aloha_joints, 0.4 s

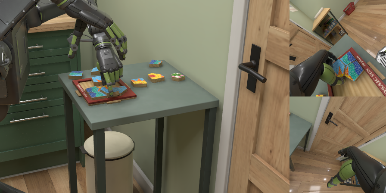R joints 7 105 42 115 -74 94 -146, 335 -361 300, 0 0 -100, 100 0 0, 96, tips 15 -12 123, 21 106 124, 4 106 125, -13 107 122, -28 104 102. L joints 101 46 -103 127 84 -44 8, 370 47 32, 8 1 -100, -25 97 -1, 40, tips 15 -10 125, 15 -86 126, 7 -44 67, -10 -42 60, -21 -41 55. Torso joints 311. Base. Camera 334 -1351 635, 11 90 -41, 99 -11 2
[1.771, 0.796, -1.804, 2.215, 1.461, -0.769, 0.137, 0.42, 0.015, -0.010, 0.125, 0.015, -0.086, 0.126, 0.007, -0.044, 0.067, -0.010, -0.042, 0.060, -0.021, -0.041, 0.055, 0.115, 1.827, 0.730, 2.004, -1.292, 1.642, -2.545, 1.00, 0.015, -0.012, 0.123, 0.021, 0.106, 0.124, 0.004, 0.106, 0.125, -0.013, 0.107, 0.122, -0.028, 0.104, 0.102, 0.311, 0.000, 0.000, 0.000]

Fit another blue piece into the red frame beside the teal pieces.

[1.756, 0.794, -1.810, 2.212, 1.441, -0.762, 0.141, 0.26, 0.016, -0.015, 0.125, 0.015, -0.083, 0.126, 0.007, -0.044, 0.067, -0.010, -0.042, 0.059, -0.021, -0.040, 0.055, 0.115, 1.827, 0.730, 2.004, -1.292, 1.642, -2.545, 1.00, 0.015, -0.012, 0.123, 0.021, 0.106, 0.124, 0.004, 0.106, 0.125, -0.013, 0.107, 0.122, -0.028, 0.104, 0.102, 0.311, 0.000, 0.000, 0.000]
